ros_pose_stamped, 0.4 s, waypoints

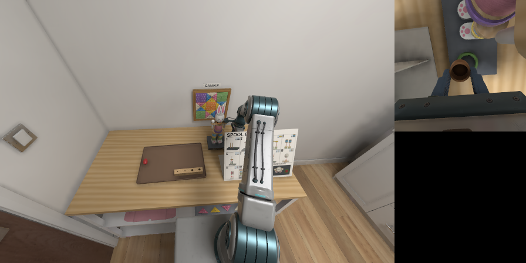R 653 -145 850, -1 14 -99, 100 -1 -1, 37. Base. Camera 6 145 1562, 71 -5 -70, -7 -100 0
pose: {position: {x: 0.6533, y: -0.1450, z: 0.8499}, orientation: {x: -0.711, y: -0.700, z: -0.046, w: 0.055}}
gripper: {position: 0.0368}
base: {forward: 0.0000, left: 0.0000, turn_left: 0.000}

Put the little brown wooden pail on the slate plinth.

pose: {position: {x: 0.6532, y: -0.1449, z: 0.8449}, orientation: {x: -0.712, y: -0.699, z: -0.046, w: 0.053}}
gripper: {position: 0.0000}
base: {forward: 0.0001, left: 0.0000, turn_left: 0.000}
